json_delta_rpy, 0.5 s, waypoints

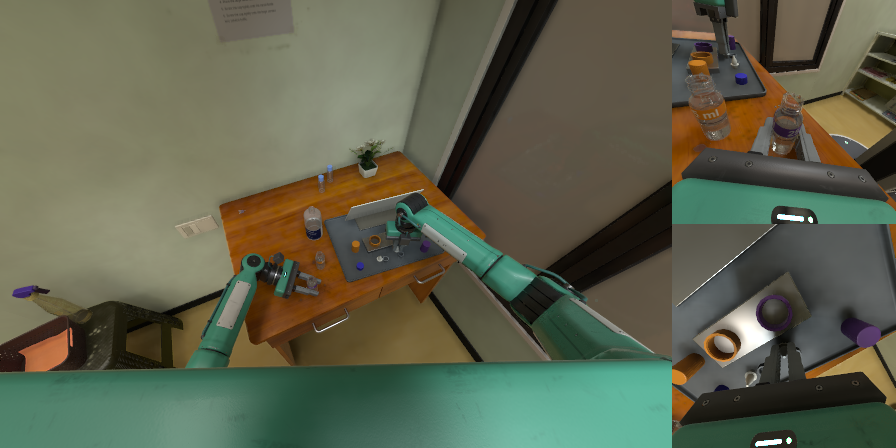R 605 -231 30, -1 0 -100, -7 -100 0, 11. L 463 57 21, -17 -93 -34, -98 18 -1, 31. Base. Head -1 52. Camera 130 -2 776, 62 -1 -79, -2 -100 0

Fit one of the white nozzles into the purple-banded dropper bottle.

{"right": {"position": {"x": -0.4, "y": 0.6, "z": 17.0}, "rotation": {"roll": 0.0, "pitch": 0.0, "yaw": 0.3}, "grip": 0.08}, "left": {"position": {"x": 0.7, "y": 0.6, "z": -0.9}, "rotation": {"roll": -0.5, "pitch": 0.1, "yaw": 0.0}, "grip": 0.24}}
